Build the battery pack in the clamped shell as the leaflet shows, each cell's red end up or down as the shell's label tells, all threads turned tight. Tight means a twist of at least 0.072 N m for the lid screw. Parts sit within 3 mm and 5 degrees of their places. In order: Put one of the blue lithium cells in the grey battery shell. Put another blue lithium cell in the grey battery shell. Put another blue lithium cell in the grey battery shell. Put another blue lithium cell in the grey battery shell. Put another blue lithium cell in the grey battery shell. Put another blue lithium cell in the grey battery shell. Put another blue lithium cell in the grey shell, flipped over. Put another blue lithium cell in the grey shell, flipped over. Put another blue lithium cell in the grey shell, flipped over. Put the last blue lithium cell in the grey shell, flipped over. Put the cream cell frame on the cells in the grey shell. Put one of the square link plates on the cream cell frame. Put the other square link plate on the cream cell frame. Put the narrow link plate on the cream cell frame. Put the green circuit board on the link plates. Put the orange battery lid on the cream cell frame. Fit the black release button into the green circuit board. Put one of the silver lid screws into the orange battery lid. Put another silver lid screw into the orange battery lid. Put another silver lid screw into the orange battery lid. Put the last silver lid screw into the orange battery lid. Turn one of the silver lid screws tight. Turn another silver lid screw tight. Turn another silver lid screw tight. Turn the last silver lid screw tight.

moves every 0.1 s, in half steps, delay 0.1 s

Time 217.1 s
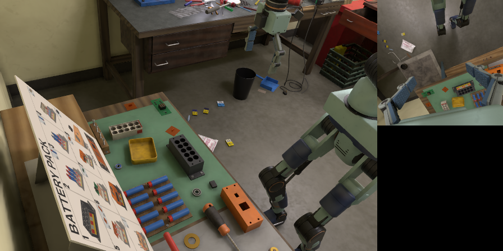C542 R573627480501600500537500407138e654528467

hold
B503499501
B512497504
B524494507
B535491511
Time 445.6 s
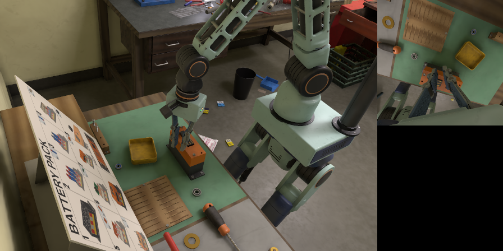C542 R506667419498600500404498527017e563535442

R407508540501402502500e433532540
R408508542503404501500e435536546
R408508542503404501500
R407508540501402502500
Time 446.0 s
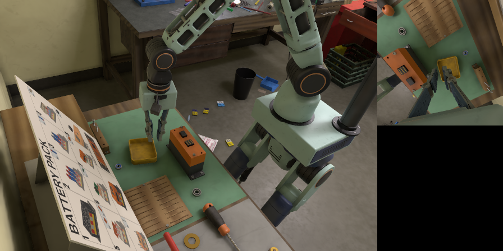C542 R486668428499600500410499457017e548543451

R407508540501402502500
R407508540501402502500
R409508539501404502500
R412508540501406502500
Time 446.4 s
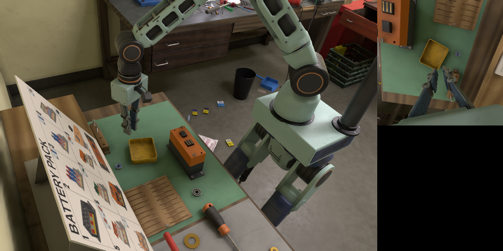C542 R468669435500600499454499411017e538552458

R413508539501408502500e449572539
R422508533501418502500
R432508531502430503500
R447506524502442503500
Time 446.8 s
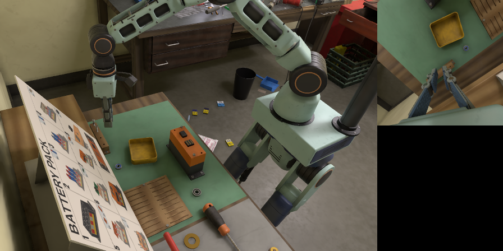C542 R448671444501600499524499403017e525570466

R458508520501456502500
R473514510501474502500
R488520503501488502500
R497514499
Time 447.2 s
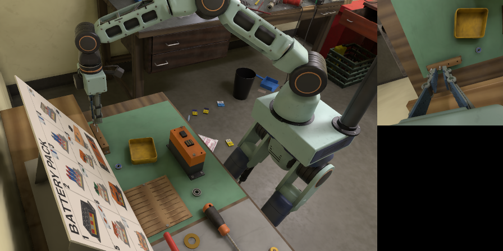C542 R440674447500600500550500414017e521577467

hold
hold
hold
hold
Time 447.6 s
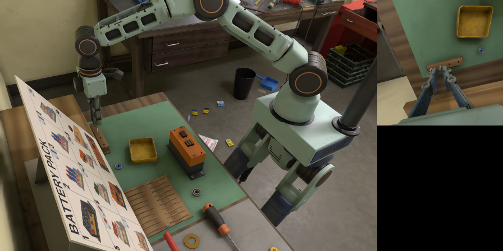C542 R440675447500600500551500414017e521577467

R500510500
R498522501500498500500
R498528501
R497524499
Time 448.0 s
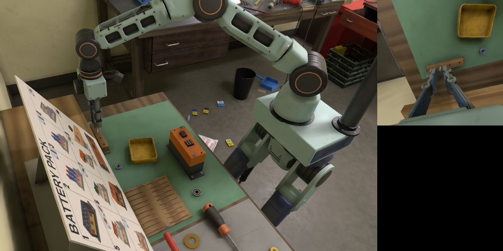C542 R440679447500600500552500414017e520579467

R499514498
hold
hold
R500500500500500500483
hold
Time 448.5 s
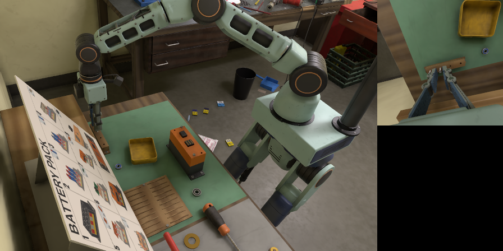C542 R440680447500600500552500414017e520580467

hold
hold
hold
hold
